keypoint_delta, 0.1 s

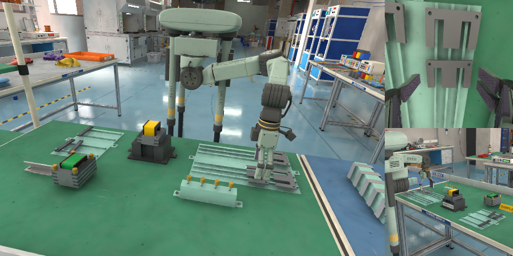R 248 422 635, 0 100 0, -12 0 -99, 104. Base. Camera 466, 2 42 91, 100 -6 0

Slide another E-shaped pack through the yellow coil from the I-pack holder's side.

R500512500 B500500500
